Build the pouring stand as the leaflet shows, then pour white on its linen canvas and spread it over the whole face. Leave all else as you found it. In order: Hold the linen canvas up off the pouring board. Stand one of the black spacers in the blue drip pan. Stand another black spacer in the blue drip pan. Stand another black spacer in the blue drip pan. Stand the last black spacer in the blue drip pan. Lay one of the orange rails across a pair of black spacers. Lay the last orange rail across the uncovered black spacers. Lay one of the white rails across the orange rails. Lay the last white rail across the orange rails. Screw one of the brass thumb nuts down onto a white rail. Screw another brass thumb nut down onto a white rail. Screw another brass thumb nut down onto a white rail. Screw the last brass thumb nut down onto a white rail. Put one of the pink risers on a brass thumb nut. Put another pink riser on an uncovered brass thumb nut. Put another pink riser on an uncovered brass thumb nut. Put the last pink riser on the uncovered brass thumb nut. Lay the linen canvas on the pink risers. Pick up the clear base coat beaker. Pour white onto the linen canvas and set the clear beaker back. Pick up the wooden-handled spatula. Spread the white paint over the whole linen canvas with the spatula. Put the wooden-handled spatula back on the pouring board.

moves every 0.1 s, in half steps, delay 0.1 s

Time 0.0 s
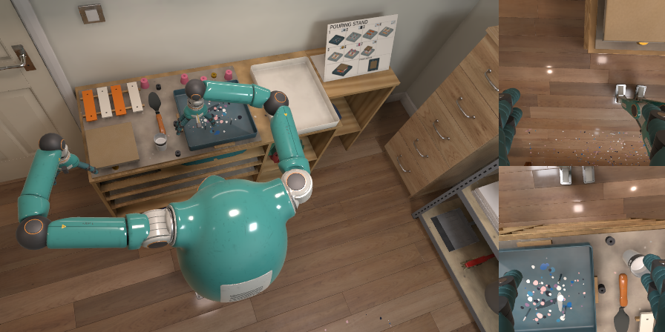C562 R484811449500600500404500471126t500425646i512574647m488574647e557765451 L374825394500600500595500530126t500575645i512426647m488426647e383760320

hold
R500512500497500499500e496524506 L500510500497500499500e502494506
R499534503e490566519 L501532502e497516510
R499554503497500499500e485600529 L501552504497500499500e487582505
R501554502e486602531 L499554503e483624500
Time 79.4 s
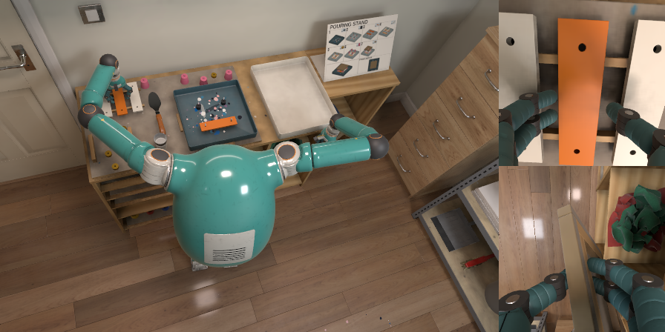C562 R637875472500600500462500593009t500487644i512513645m488512646e649770415 L389859514500600500595500532052t500535645i512466647m488466647e389793439

L500510500
L500510500
L500508500
hold
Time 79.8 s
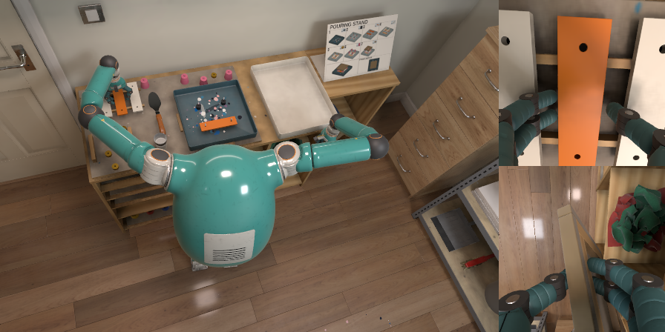C562 R637875472500600500462500593009t500487644i512513645m488512646e649770415 L389861514500600500595500532052t500535645i512466647m488466647e389793439

hold
hold
Lt500495500i500505500m500505500
hold
Lt500495500i500505500m500505500
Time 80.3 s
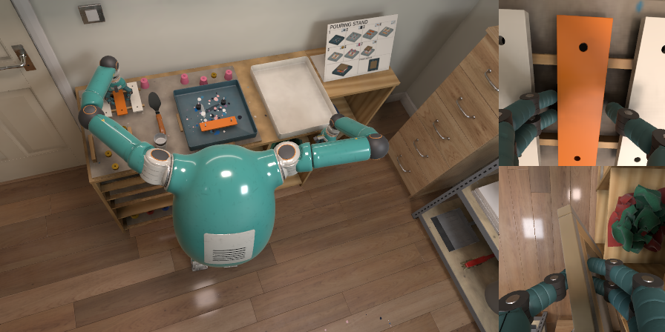C562 R637875472500600500462500593009t500487644i512513645m488512646e649770415 L389862514500600500595500532048t500533645i512467647m488468647e389794440

Lt500495500i500506500m500505500
Lt500500501i500506500m500501500
Lt500492498i500506498m500506498
Lt500482494i500512496m500513496
Lt500473490i500518494m500519494
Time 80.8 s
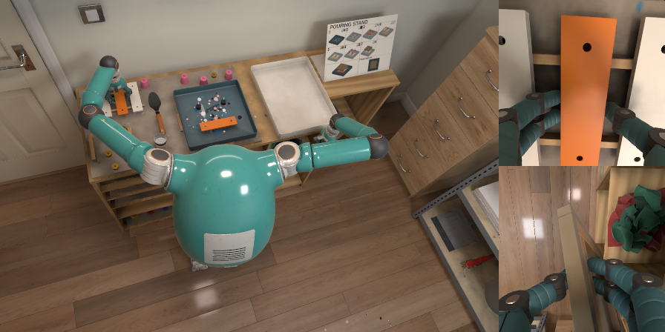C562 R637875472500600500462500593009t500487644i512513645m488512646e649770415 L389861514500600500595500532042t500531646i512472647m488471646e389794439

L500490500m500518495
L504468499i500519495m500519495
L523444500500494500500
L555428498500484500500
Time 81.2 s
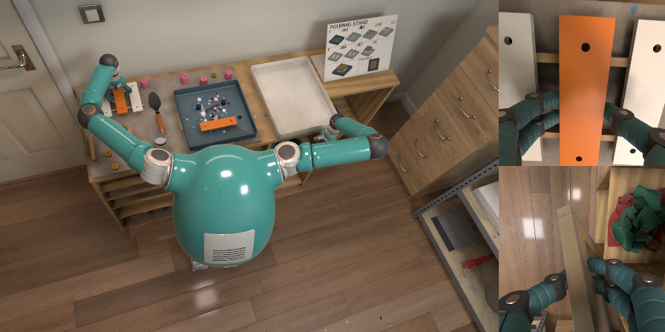C562 R637875472500600500462500593009t500487644i512513645m488512646e649770415 L390857514500600500594500533040t500529645i512472646m488472646e389792439

L588436496500470500500e504466505
L611466494500456500500e509478514
L626490493500448500500
L628500494500444500500
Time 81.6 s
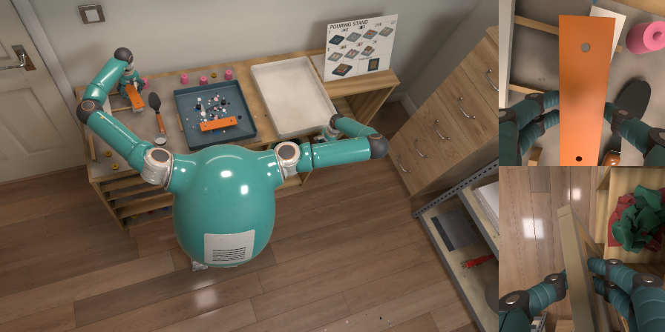C562 R637875472500600500462500593009t500487644i512513645m488512646e649770415 L410847513500600500583500555040t500529645i512472646m488472646e389786440

L629498496500442500500
L628500494499442498500
L630500494499444498500
L630500494499446498500
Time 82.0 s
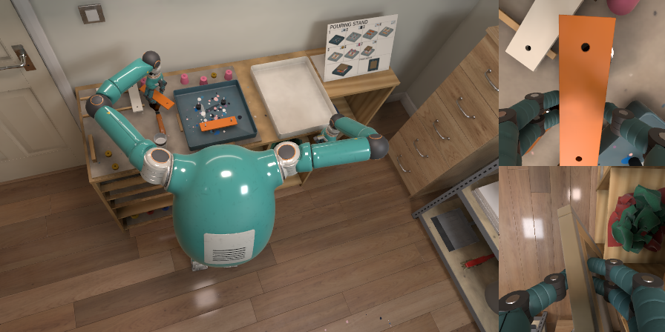C562 R637875472500600500462500593009t500487644i512513645m488512646e649770415 L437847512500600500554500584040t500529645i512472646m488472646e395787448

L631500495500448500500
L628500494500448500500e569500553
L628500494500448500500
L628500494500448500500
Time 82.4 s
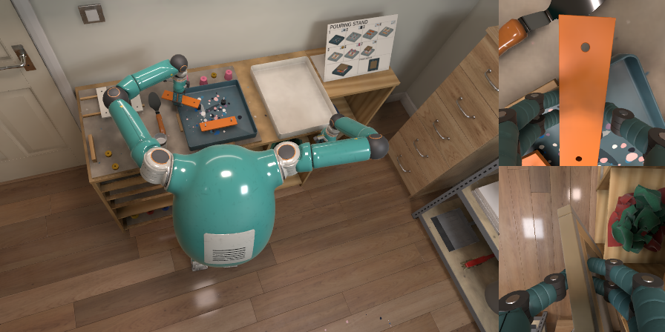C562 R637875472500600500462500593009t500487644i512513645m488512646e649770415 L465847510500600500518500598040t500529645i512472646m488472646e408789459

L626500495500450500500
L625498496501452497500
L605504495501456497500
L573512496500464500500
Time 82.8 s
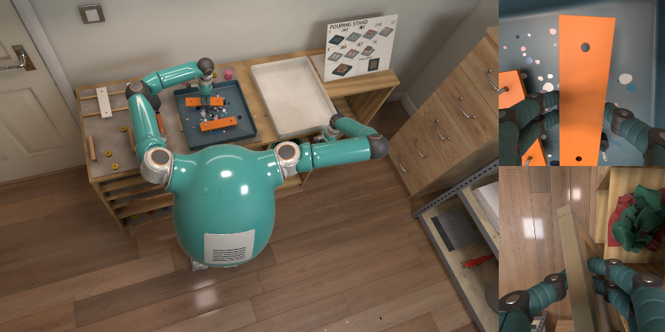C562 R637875472500600500462500593009t500487644i512513645m488512646e649770415 L492847509500600500483500599040t500529645i512472646m488472646e427790468

L544514498500474500500
L517508500
hold
hold
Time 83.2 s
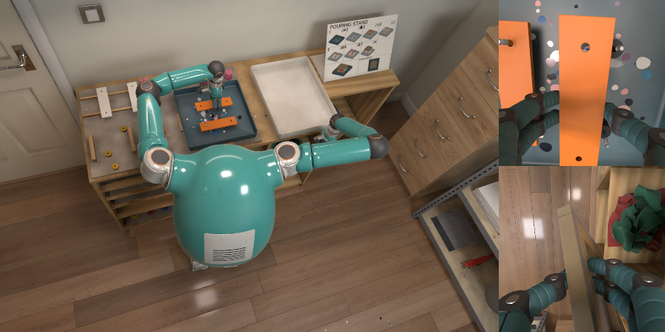C562 R637875472500600500462500593009t500487644i512513645m488512646e649770415 L500849509500600500468500595040t500529645i512472646m488472646e436791471

hold
L495502515
L490504530
L486504537
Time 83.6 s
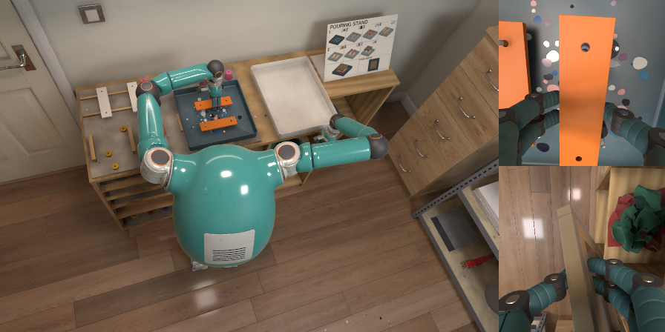C562 R637875472500600500462500593009t500487644i512513645m488512646e649770415 L499849511500600500468500595040t500529645i512472646m488472646e436791471

L484504538
L489506528
L496510512
L500512504
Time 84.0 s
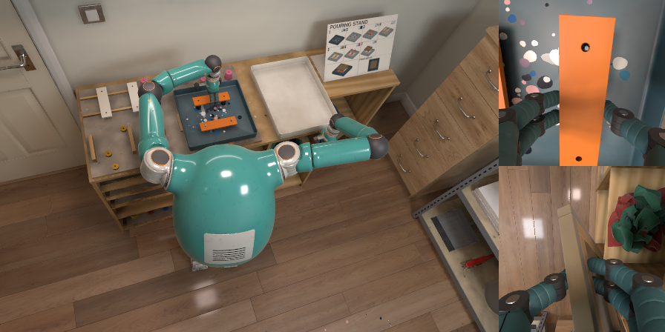C562 R637875472500600500462500593009t500487644i512513645m488512646e649770415 L497851518500600500468500595040t500529645i512472646m488472646e438792471

L500514500
L500510500
hold
hold
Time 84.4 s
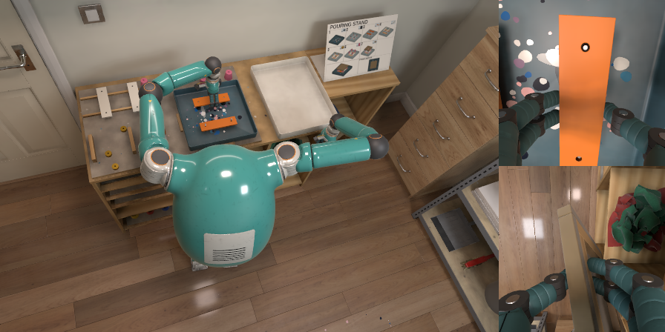C562 R637875472500600500462500593009t500487644i512513645m488512646e649770415 L497853518500600500468500595040t500529645i512472646m488472646e438793471

hold
L500514500
L500526500
L497528499
L498518501
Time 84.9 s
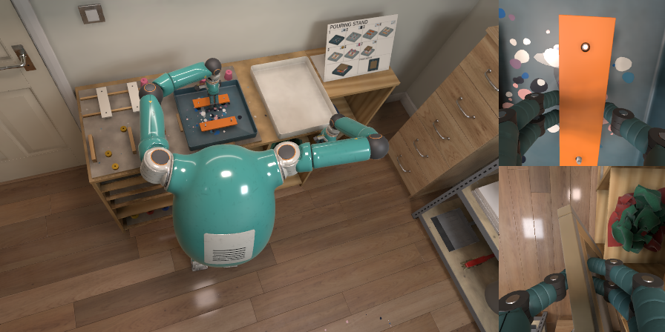C562 R637875472500600500462500593009t500487644i512513645m488512646e649770415 L497856518500600500468500595040t500529645i512472646m488472646e439795471

L500510500
hold
hold
hold
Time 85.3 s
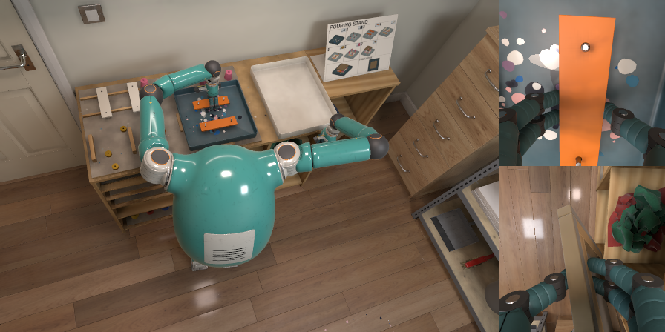C562 R637875472500600500462500593009t500487644i512513645m488512646e649770415 L497859518500600500468500595040t500529645i512472646m488472646e438796471

Lt500487497i500510498m500510498
Lt500501500i500501500m500501500
Lt500502500i500499500m500499500
Lt500502500i500497500m500497500
Lt500502500i500496500m500496500
Lt500503500i500496500m500496500
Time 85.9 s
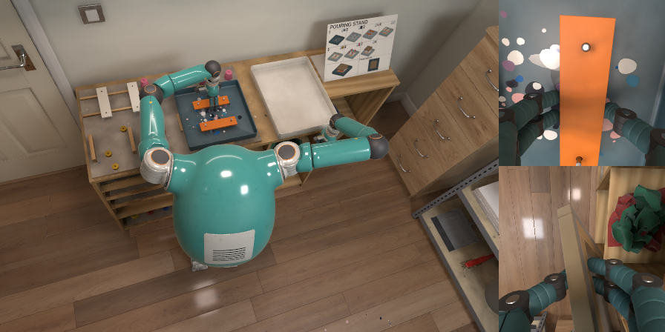C562 R637875472500600500462500593009t500487644i512513645m488512646e649770415 L497859518500600500468500595045t500532645i512469647m488469646e438796471

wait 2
Lt500501500
Lt500501500
L500490500
L497470499
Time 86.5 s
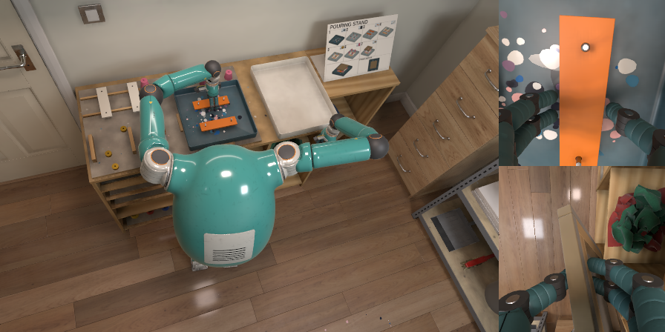C562 R637875472500600500462500593009t500487644i512513645m488512646e649770415 L497858518500600500468500595051t500535645i512466647m488466646e438796471

L477452500500508500500
L441444501500524500500
L409458502500540500500
L390480503500554500500
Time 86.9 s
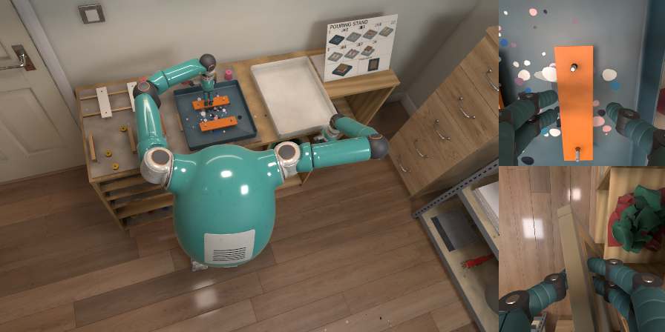C562 R637875472500600500462500593009t500487644i512513645m488512646e649770415 L489848518500600501479499598052t500535645i512466647m488466646e433791470

L379496503498562501500
L377500502498564501500
L379500501500564500500
L379500503500564500500
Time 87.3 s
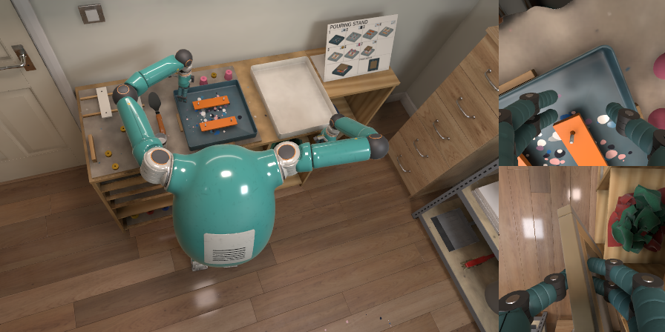C562 R637875472500600500462500593009t500487644i512513645m488512646e649770415 L463847518500600500524500597052t500535645i512466647m488466646e416789463

L379500503500560500500
L377500504500560500500
L377502502500560500500
L379500503500560500500
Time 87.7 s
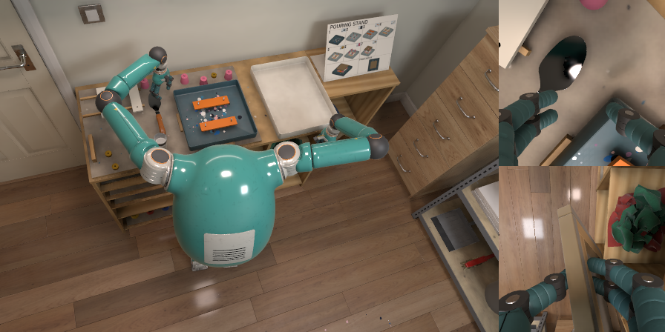C562 R637875472500600500462500593009t500487644i512513645m488512646e649770415 L437847519500600500564499577052t500535645i512466647m488466646e402789454

L384500503500556500500
L386500503500554500500
L406506501501548502500
L434512501501540502500
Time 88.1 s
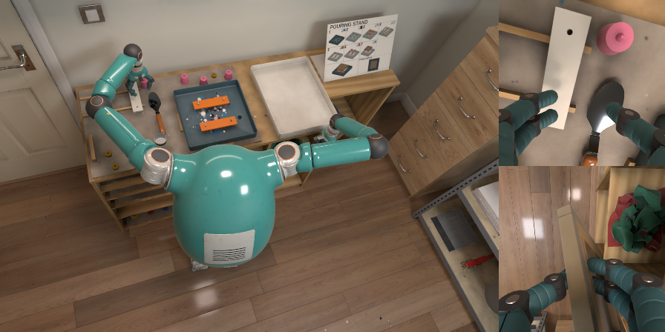C562 R637875472500600500462500593009t500487644i512513645m488512646e649770415 L412848519501600500589499546052t500535645i512466647m488466646e395788447

L467514502500526500500
L485508501
hold
L502500499501500502500
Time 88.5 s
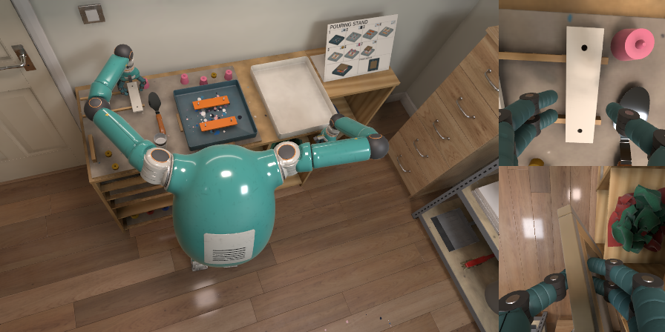C562 R637875472500600500462500593009t500487644i512513645m488512646e649770415 L405850520501600500595499532052t500535645i512466647m488466646e394789446

hold
hold
L500514500
L500532500
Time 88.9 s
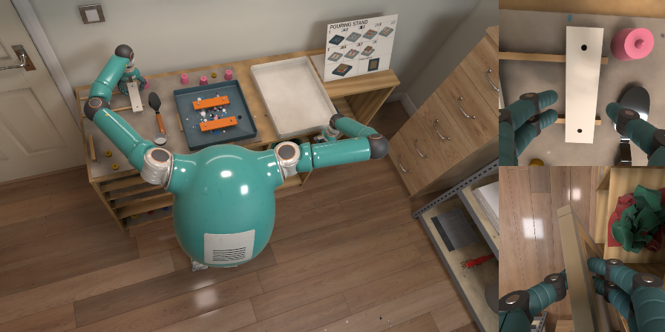C562 R637875472500600500462500593009t500487644i512513645m488512646e649770415 L406850520500600500595500532052t500535645i512466647m488466646e394789446

L500544500
L500546500
L500540500
L500528500
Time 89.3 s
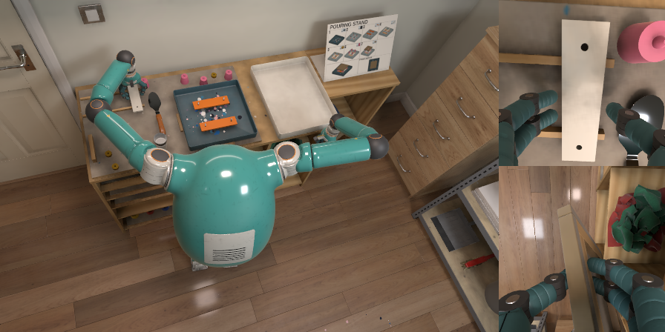C562 R637875472500600500462500593009t500487644i512513645m488512646e649770415 L406859520500600500595500532052t500535645i512466647m488466646e394793446

hold
L500504500
hold
L500500500
Lt500496500i500504500m500504500
Lt500495500i500505500m500505500
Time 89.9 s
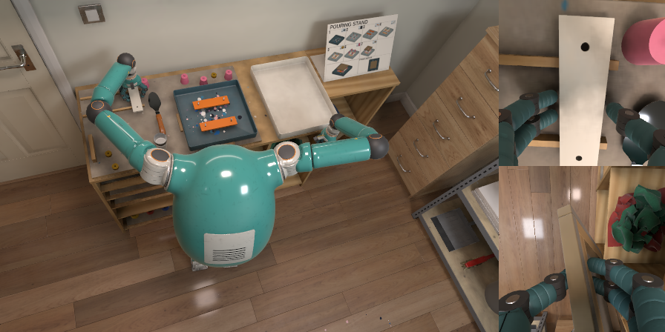C562 R637875472500600500462500593009t500487644i512513645m488512646e649770415 L406861520500600500595500532052t500535645i512466647m488466646e394795446

Li500505500
Lt500496500i500505500m500505500
Lt500501500i500501500m500505500
Lt500492499i500507499m500506499
Lt500482495i500513497m500512497
Lt500473491i500519494m500517495
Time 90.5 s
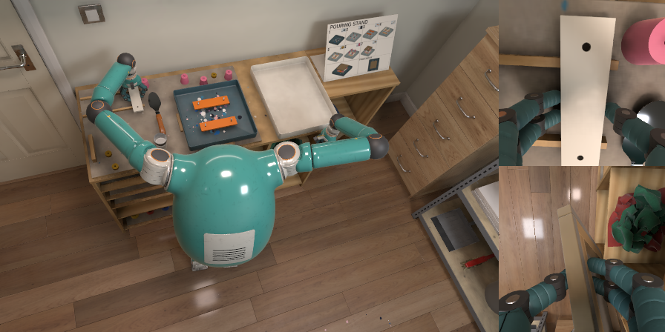C562 R637875472500600500462500593009t500487644i512513645m488512646e649770415 L406861520500600500595500532043t500532645i512471647m488472647e394795446

L500496500t500475491m500518494
L502478499t500475491i500521494m500520494
L510456498
L535438495i500520494e501464502
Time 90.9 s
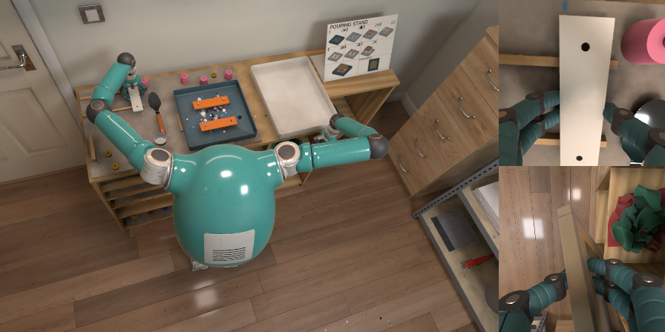C562 R637875472500600500462500593009t500487644i512513645m488512646e649770415 L406860520500600500595500532040t500529645i512472647m488472646e394794446

L565432490
L593450486
L611478483
L621494482
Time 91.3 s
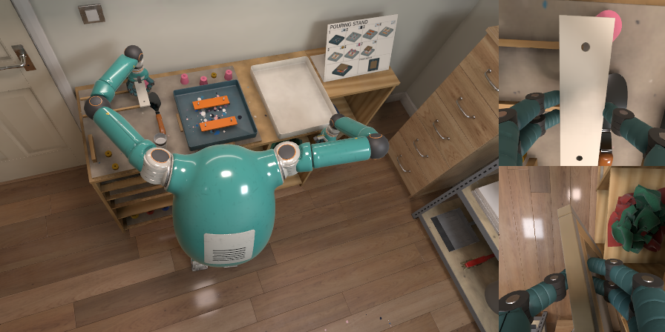C562 R637875472500600500462500593009t500487644i512513645m488512646e649770415 L418847518500600501595500532040t500529645i512472647m488472646e395787447

L621498482
L621500482
L620500484
L621500482
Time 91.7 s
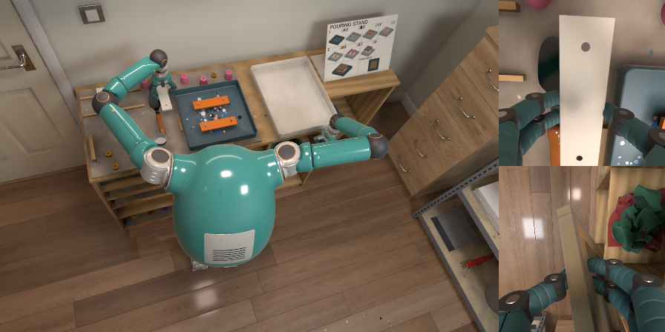C562 R637875472500600500462500593009t500487644i512513645m488512646e649770415 L444846514500600501595500532040t500529645i512472647m488472646e401788453

L621500482
L620500483
L620500483e571498541
L621498482
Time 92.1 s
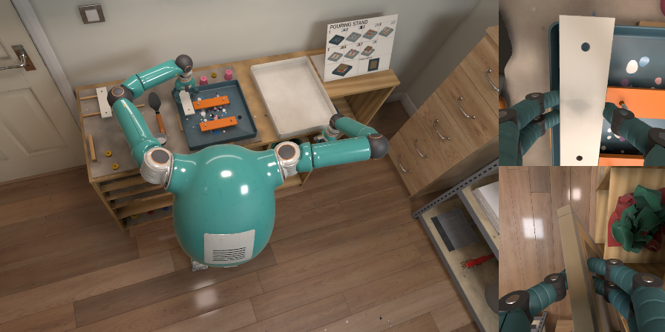C562 R637875472500600500462500593009t500487644i512513645m488512646e649770415 L470847510500600500595500532040t500529645i512472647m488472646e413790462

L620500483
L618500483
L606500486
L579508487
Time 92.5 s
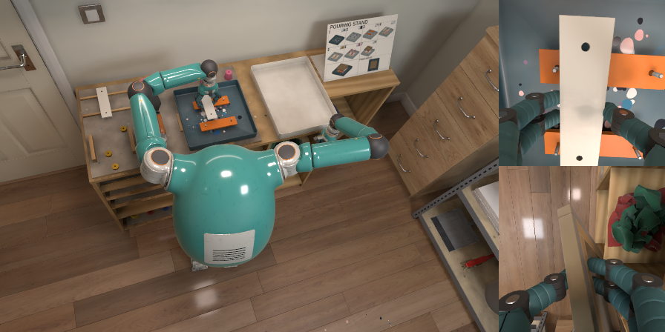C562 R637875472500600500462500593009t500487644i512513645m488512646e649770415 L496847507500600500595500532040t500529645i512472647m488472646e431790470

L548514492
L522512496
hold
hold
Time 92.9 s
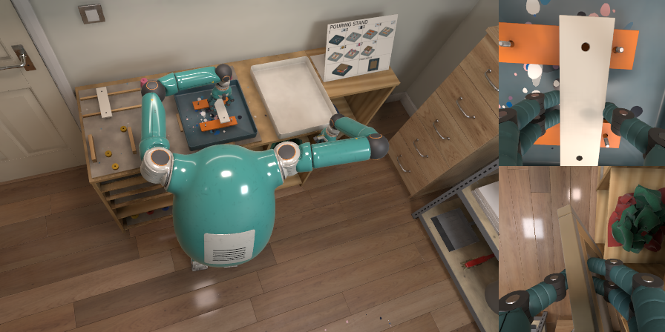C562 R637875472500600500462500593009t500487644i512513645m488512646e649770415 L508849505500600500595500532040t500529645i512472647m488472646e441791472

hold
L513502506
L530506510
L539506513
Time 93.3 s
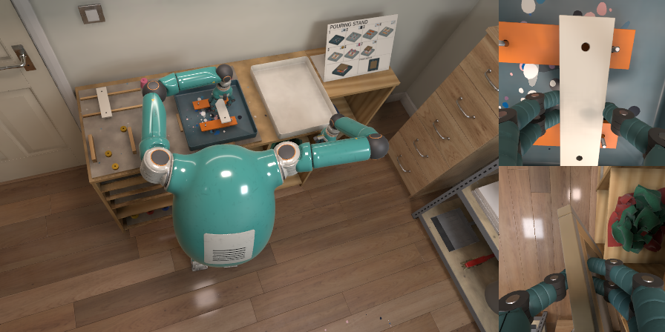C562 R637875472500600500462500593009t500487644i512513645m488512646e649770415 L510849505500600500595500532040t500529645i512472647m488472646e442791472

L537506514
L525506510
L512510504
L504512500
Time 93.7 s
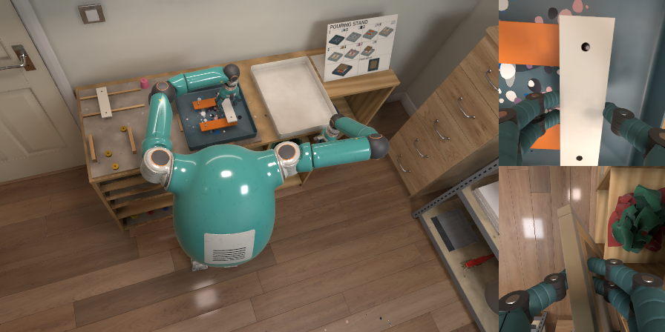C562 R637875472500600500462500593009t500487644i512513645m488512646e649770415 L517851508500600500595500532040t500529645i512472647m488472646e450792473

L502514499
L500510500
hold
hold
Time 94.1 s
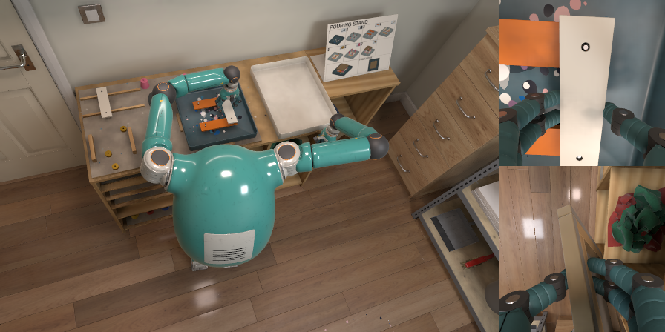C562 R637875472500600500462500593009t500487644i512513645m488512646e649770415 L517853508500600500595500532040t500529645i512472647m488472646e451793473

hold
L500508500
L500516500
L500518500
L500512500
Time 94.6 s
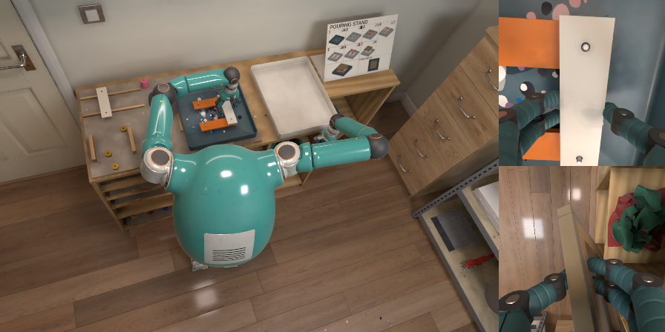C562 R637875472500600500462500593009t500487644i512513645m488512646e649770415 L517855508500600500595500532040t500529645i512472647m488472646e451794473

L500506500
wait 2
Lt500487497i500510498m500510498
Lt500499500i500501500m500501500
Lt500501500i500499500m500499500
Lt500502500i500497500m500497500
Lt500503500i500496500m500496500
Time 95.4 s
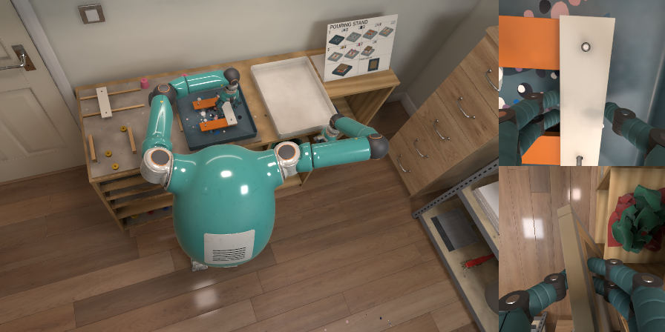C562 R637875472500600500462500593009t500487644i512513645m488512646e649770415 L517857508500600500595500532044t500531645i512470647m488470647e451795473

Lt500504500i500495500m500495500
Lt500504500
Lt500502500i500498500m500498500
Lt500501500
hold
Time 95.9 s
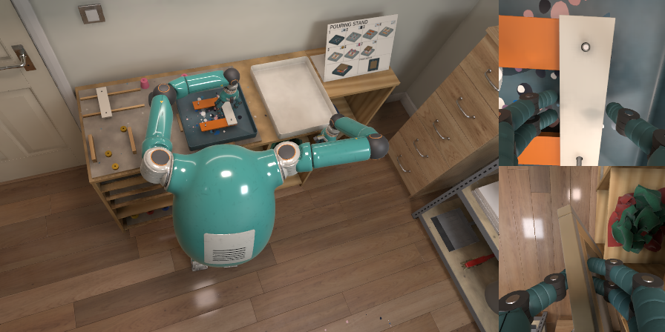C562 R637875472500600500462500593009t500487644i512513645m488512646e649770415 L517857508500600500595500532052t500535645i512466647m488466647e451795473

L497488499
L494464500
L470448501
L430448501
L394460502
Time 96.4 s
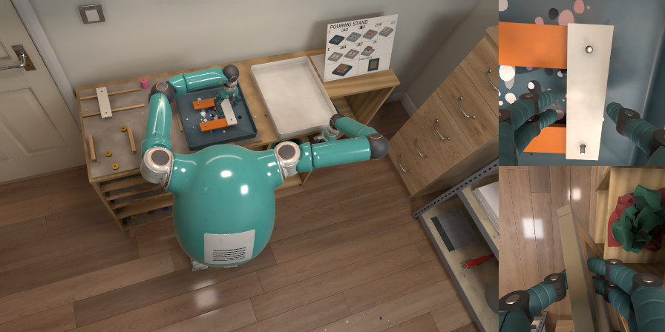C562 R637875472500600500462500593009t500487644i512513645m488512646e649770415 L515850508500600500595500532052t500535645i512466647m488466647e448792473

L374480501
L367496499
L367502499
L368500501
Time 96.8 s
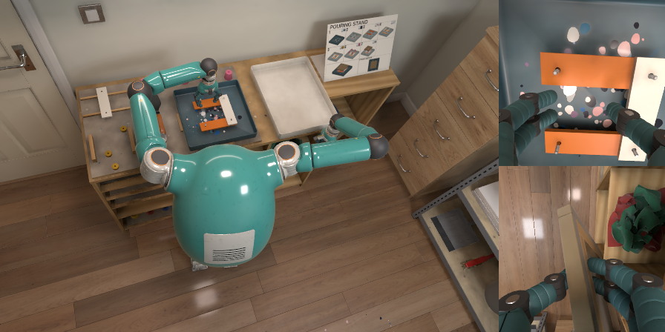C562 R637875472500600500462500593009t500487644i512513645m488512646e649770415 L489845508500600501595500532052t500535645i512466647m488466647e426789468

L366500502
L365500500
L367500499
L368500501
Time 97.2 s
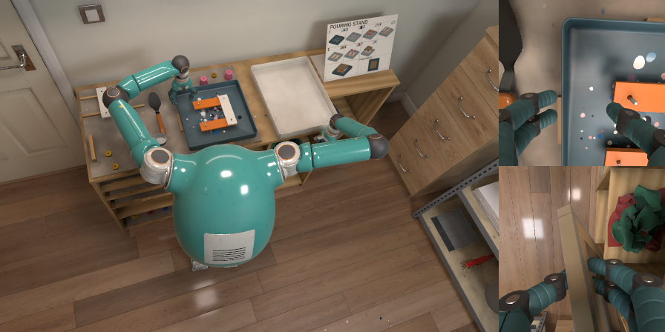C562 R637875472500600500462500593009t500487644i512513645m488512646e649770415 L461845508500600500595500532052t500535645i512466647m488466647e406788457

L368500501
L366500502
L368500501e457486450
L368500501e466486455
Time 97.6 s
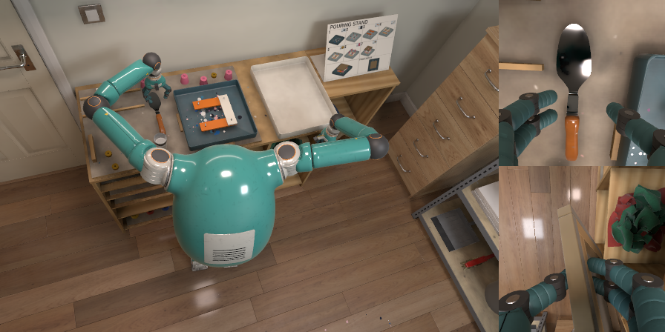C562 R637875472500600500462500593009t500487644i512513645m488512646e649770415 L432845508500600500595500532052t500535645i512466647m488466647e393787444

L368500501e472492461
L366500502e478492465
L365502500e484498474
L368500501
